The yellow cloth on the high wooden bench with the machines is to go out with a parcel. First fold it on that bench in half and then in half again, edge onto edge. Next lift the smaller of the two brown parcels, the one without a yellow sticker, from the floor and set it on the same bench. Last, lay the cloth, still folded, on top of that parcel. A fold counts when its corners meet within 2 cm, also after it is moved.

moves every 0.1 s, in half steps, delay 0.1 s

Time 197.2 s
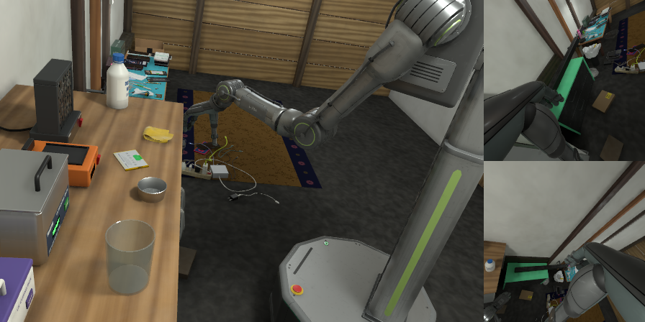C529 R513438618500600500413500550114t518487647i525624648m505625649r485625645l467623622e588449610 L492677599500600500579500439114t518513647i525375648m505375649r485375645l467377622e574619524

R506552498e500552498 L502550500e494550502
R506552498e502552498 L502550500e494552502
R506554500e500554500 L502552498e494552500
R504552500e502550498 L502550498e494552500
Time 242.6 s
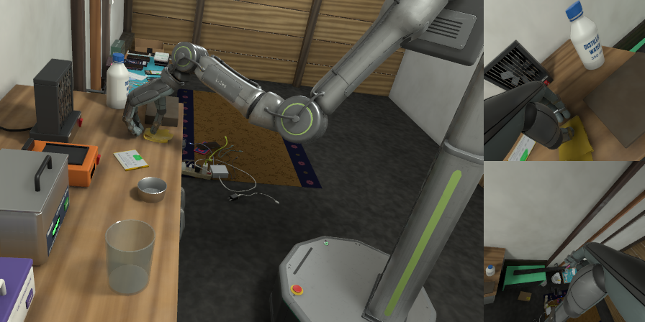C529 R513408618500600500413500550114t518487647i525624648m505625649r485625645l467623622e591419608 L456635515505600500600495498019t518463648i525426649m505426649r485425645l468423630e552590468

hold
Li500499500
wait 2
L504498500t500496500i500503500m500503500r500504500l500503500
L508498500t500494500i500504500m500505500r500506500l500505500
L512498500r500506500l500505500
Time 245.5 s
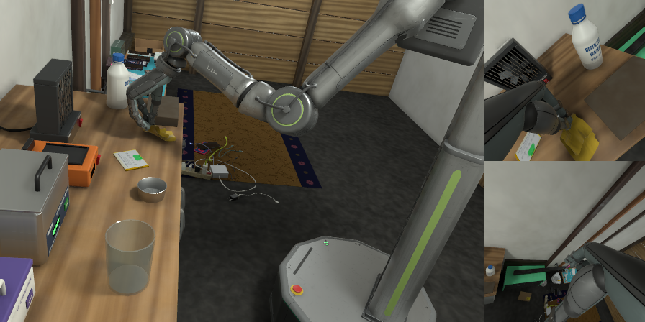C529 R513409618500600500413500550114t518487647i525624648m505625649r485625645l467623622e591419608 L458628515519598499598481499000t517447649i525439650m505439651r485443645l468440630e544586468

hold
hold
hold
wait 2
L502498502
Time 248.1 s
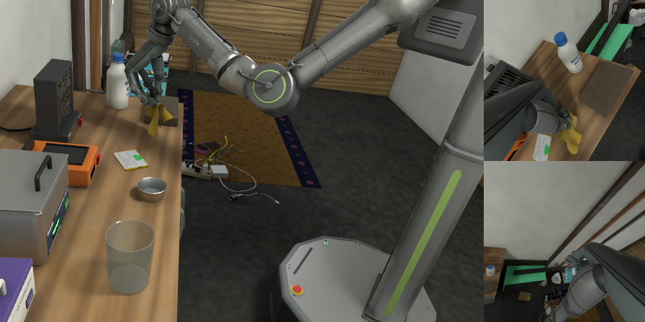C529 R513408618500600500413500550114t518487647i525624648m505625649r485625645l467623622e591419608 L461611517535593489588463471000t516447649i525439650m505439651r485443645l468440630e532576468

L507484526500544500500
L507490528500544500500
L505492528500544500500
L507494530500546500500
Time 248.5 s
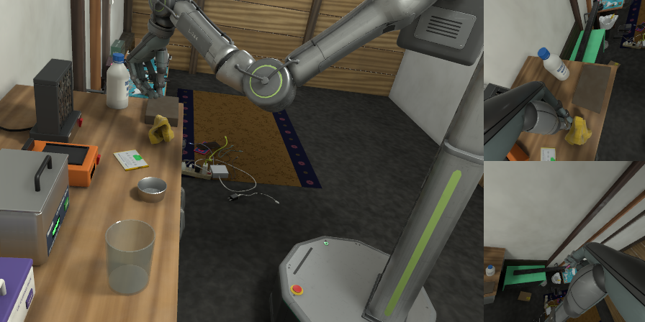C529 R513408618500600500413500550114t518487647i525624648m505625649r485625645l467623622e591419608 L462608521531593480578463450000t516446648i526439650m505441650r485443645l468440630e530574471

L507494528500546500500
L507494530500544500500t502503499i499501499m500498499r500496500l500496500
L507494528500544500500
L507494528500544500500t501502500m500499499
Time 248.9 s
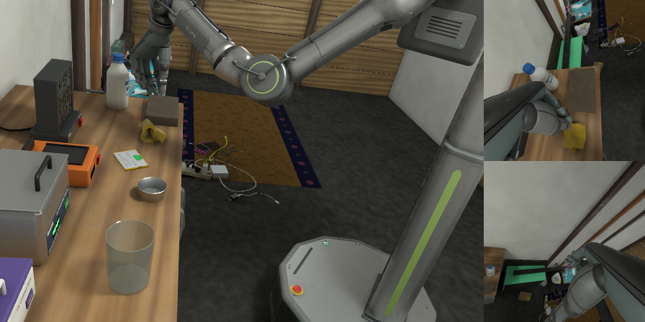C529 R513408618500600500413500550114t518487647i525624648m505625649r485625645l467623622e591419608 L462608526525593472562463431000t517448648i525438650m505440649r485441645l468438630e529573475

L509496528500544500500t502493498i500505498m500502499
L509494528500544500500t502494499i500504499m500502500
L507494528500544500500t502497499i500502499m500501500
L507494526500544500500t502498499
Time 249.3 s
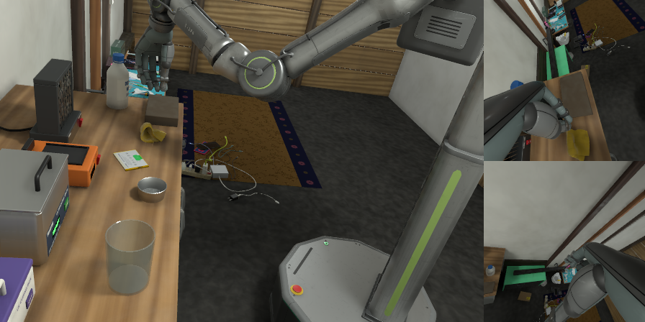C529 R513408618500600500413500550114t518487647i525624648m505625649r485625645l467623622e591419608 L463607530516593466541462417000t516449648i525438650m505439649r485439645l468436630e528572480

L507494528502544500500t501499499i500501499
L509494528502544500500t501498499
L509494528500544500500t502497499i500502500
L509494526500544500500t502496499
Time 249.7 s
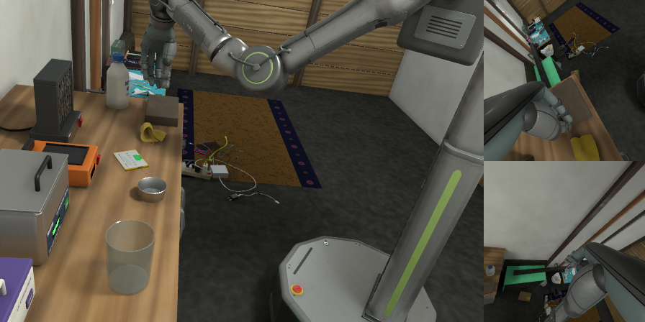C529 R513408618500600500413500550114t518487647i525624648m505625649r485625645l467623622e591419608 L463607534507593464518463409000t516450648i526438649m505439649r485439645l468436630e526571484

L507494526500544500500
L507494526500544500500t501497499
L509494524500542500500
L507494522500536500500
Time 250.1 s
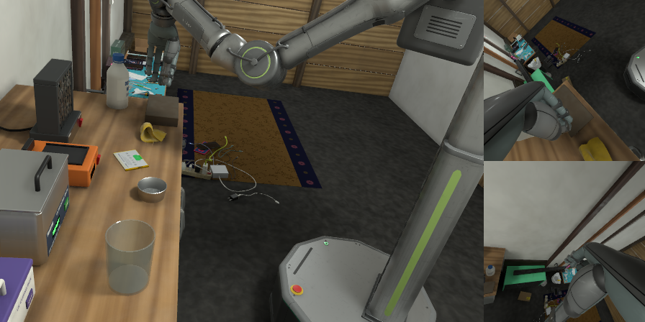C529 R513408618500600500413500550114t518487647i525624648m505625649r485625645l467623622e591419608 L463607539498593463494463407000t517450648i526438650m505439649r485439645l468436630e525570489

L506494514500524502500
L504496508500512500500
L504498502500504500500
hold
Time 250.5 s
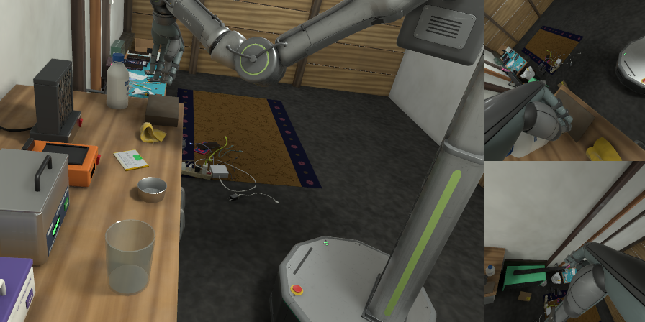C529 R513408618500600500413500550114t518487647i525624648m505625649r485625645l467623622e591419608 L464606541492593464481463409000t516450648i526439650m505439649r485439645l468436630e525569493

hold
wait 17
L504498498
L504498494502492502500t501499500i500500499m500499500r500498500l499498500
L504500486504482502500t501507500i500493500m500492500r500492500l499493500
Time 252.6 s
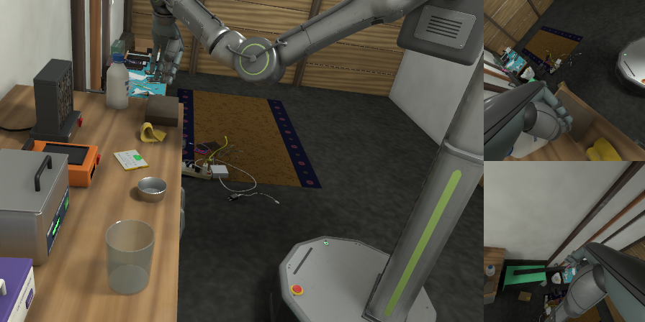C529 R513408618500600500413500550114t518487647i525624648m505625649r485625645l467623622e591419608 L464606541492593464481463409000t516450648i526439650m505439649r485439645l468436630e525569493

L503502478506472504500t501514500i500487501m500486500r501491499l500488500
L503504472508464506500t501515500i500486500m500486500r500488500
L503506468508460506500i499491499m500491500r500490500l500491500
L505506466510458506500l500494500
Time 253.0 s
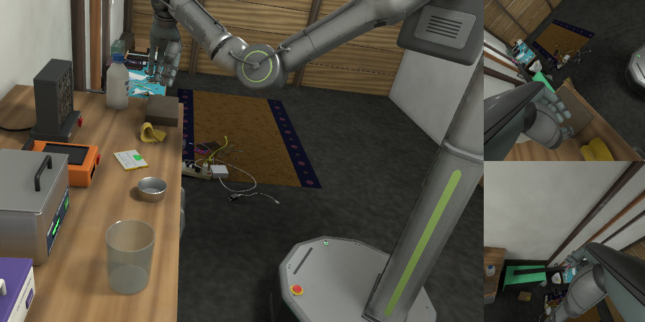C529 R513408618500600500413500550114t518487647i525624648m505625649r485625645l467623622e591419608 L464607537496594466498466406020t517464648i526426650m505425649r485427645l467425630e527571488

L503506466510456506500
L503506466510456508500
L503506468508456508500
L505506466508458506500
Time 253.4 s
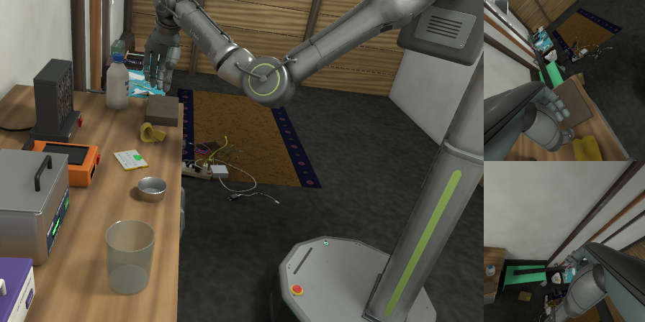C529 R513408618500600500413500550114t518487647i525624648m505625649r485625645l467623622e591419608 L464609532500596471524472407025t518466648i525423649m505423649r485422645l467420630e531575478

L503506466508458506500
L503506466510458506500
L505508466510456506500
L505506466508456506500
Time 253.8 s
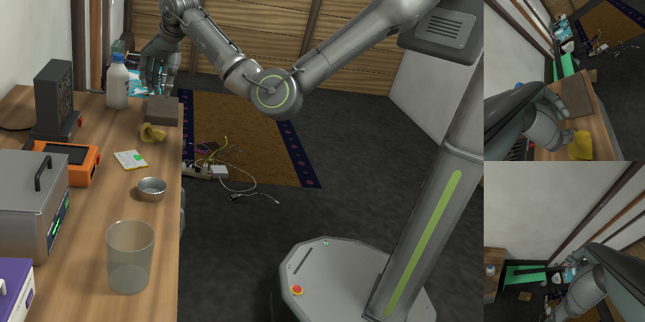C529 R513408618500600500413500550114t518487647i525624648m505625649r485625645l467623622e591419608 L464610526504597476547477415025t518466648i525423649m505423649r485422645l467420630e535578470

L505506466508458508500
L505506466508458508500
L505506466508458508500
L505506466510456506500
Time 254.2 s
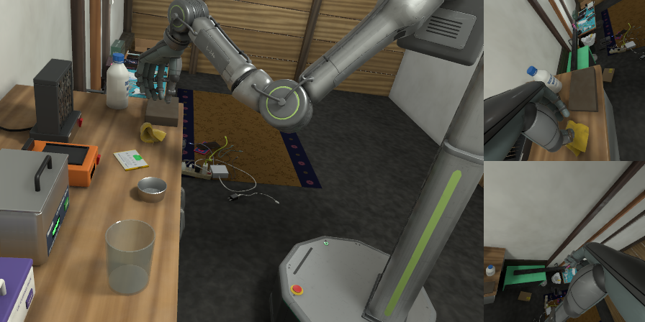C529 R513408618500600500413500550114t518487647i525624648m505625649r485625645l467623622e591419608 L465612521505598482568484429025t518466648i525423649m505423649r485422645l467420630e540581462

L505506466510456506500
L503506466508458506500
L505506466508458506500
L505506466508458506500
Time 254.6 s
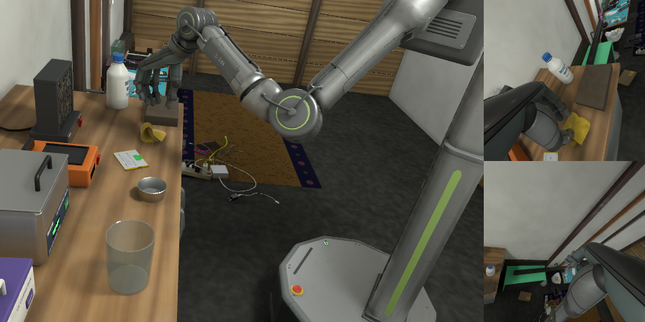C529 R513408618500600500413500550114t518487647i525624648m505625649r485625645l467623622e591419608 L465613515505599489585490448025t518466648i525423649m505423649r485422645l467420630e546584456

L505508466508456508500
L505508466508458508500
L507508468508458506500
L507506468508460506500
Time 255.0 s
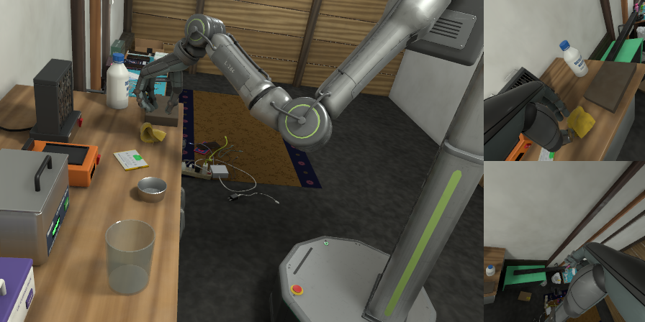C529 R513408618500600500413500550114t518487647i525624648m505625649r485625645l467623622e591419608 L465615509503600495595496471025t518466648i525423649m505423649r485422645l467420630e551586452

L505504474506466506500
L505502478506472504500
hold
L504500494502492502500
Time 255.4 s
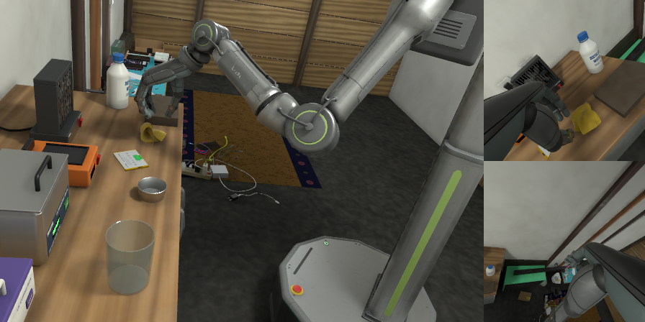C529 R513408618500600500413500550114t518487647i525624648m505625649r485625645l467623622e591419608 L466616505501600500599499490025t518466648i525423649m505423649r485422645l467420630e555588450

L502498500
hold
hold
hold
L500498508492498504500
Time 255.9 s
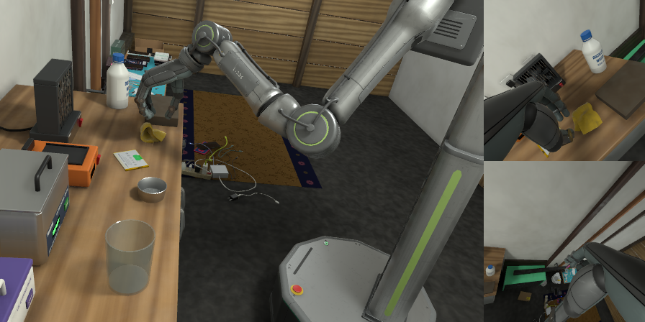C529 R513408618500600500413500550114t518487647i525624648m505625649r485625645l467623622e591419608 L466616505500600500600500492025t518466648i525423649m505423649r485422645l467420630e555588450

L496500516486498508500
L491504528478498513500
L489506536471496517500
L489508540467496519500
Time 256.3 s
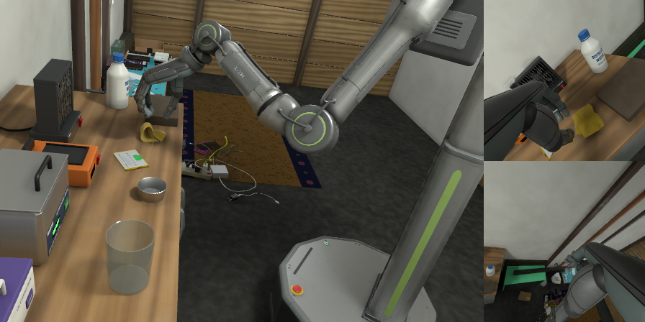C529 R513408618500600500413500550114t518487647i525624648m505625649r485625645l467623622e591419608 L464617507495600492600504493025t518466648i525423649m505423649r485422645l467420630e556590456

L487508542465496521500
L487508542463496521500
L487508542463494521500
L487508542465494521500
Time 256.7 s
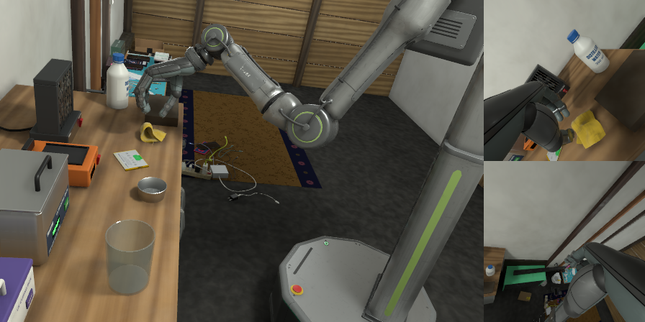C529 R513409618500600500413500550114t518487647i525624648m505625649r485625645l467623622e591419608 L461619513485595472599514494025t518466648i525423649m505423649r485422645l467420630e560596474

L487508538467496519500
L489508532471498517500
L491504526478498513500
L498502516486500510500
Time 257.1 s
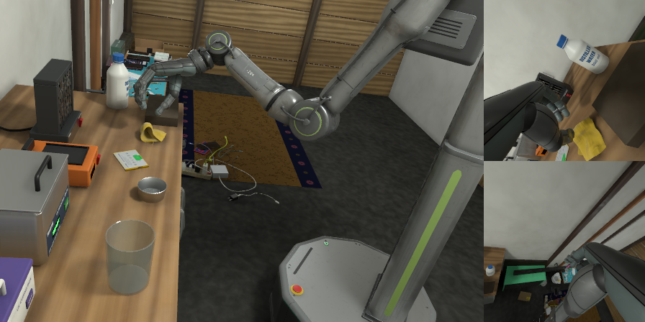C529 R513409618500600500413500550114t518487647i525624648m505625649r485625645l467623622e591419608 L458620518476586455597523493025t518466648i525423649m505423649r485422645l467420630e564597490

hold
L502498504498500502500
hold
hold
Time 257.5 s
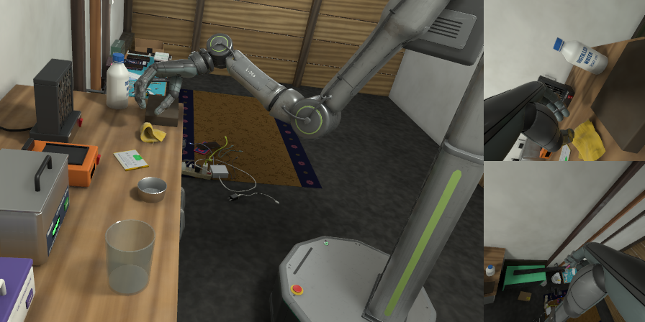C529 R513408618500600500413500550114t518487647i525624648m505625649r485625645l467623622e591419608 L457620519474583451596526492025t518466648i525423649m505423649r485422645l467420630e566598494

hold
L502496496508500498500t500504500i500496500m500496500r500496500l500496500
L504496490514500492500t500507500i500492500m500492500r500492500l500493500
L504496484522500489500t500510500i500490500m500490500r500490500l500490500
L505498480528500485500t500510500i500490500m500490500r500490500l500490500
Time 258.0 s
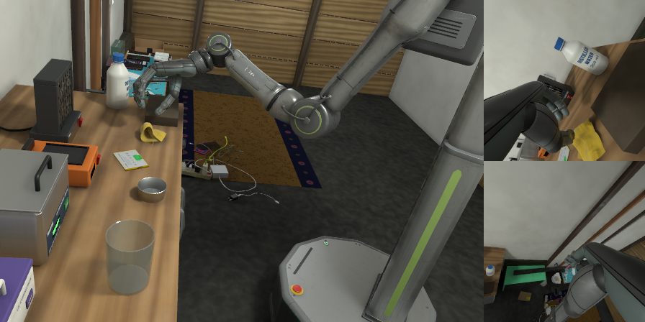C529 R513409618500600500413500550114t518487647i525624648m505625649r485625645l467623622e591419608 L457620519475585454597524493032t517469648i525419649m504419649r485418645l467416630e565597492

L505498478533498483500
L505498476535498481500
L505498478537498481500
L505498476537500481500
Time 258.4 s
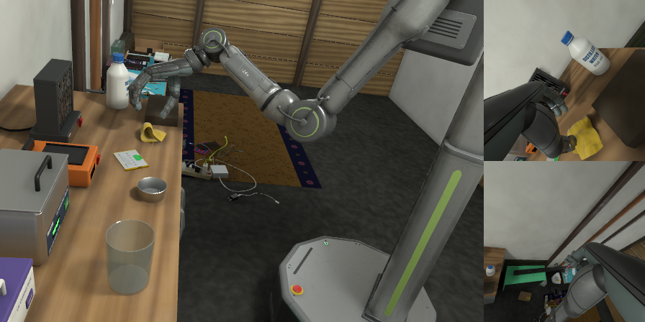C529 R513408618500600500413500550114t518487647i525624648m505625649r485625645l467623622e591419608 L458621516484594470599516497051t517479648i525410649m504409649r485409645l468406630e560596482

L503502478537500481500
L503510478535500483500
L503536482528498485500
L504558486520498489500
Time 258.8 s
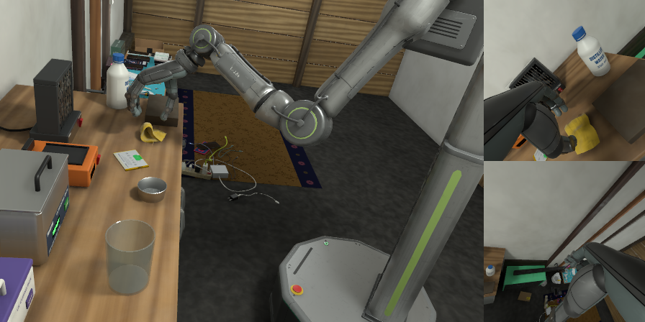C529 R513408618500600500413500550114t518487647i525624648m505625649r485625645l467623622e591419608 L459622513495599490600505500052t517479648i525409649m504409649r485409645l468406630e555592469

L504566492
L504554496506500498500
L504534500
hold
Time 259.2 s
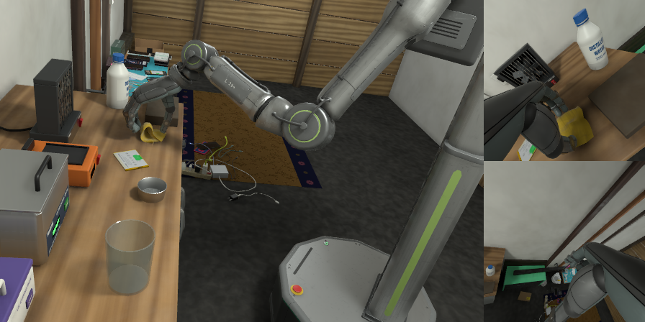C529 R513408618500600500413500550114t518487647i525624648m505625649r485625645l467623622e591419608 L459632512500600499600500501052t517479648i525409649m504409649r485409645l468406630e556592464

hold
hold
hold
hold
Lt500496500i500503500m500504500r500503500l500502500
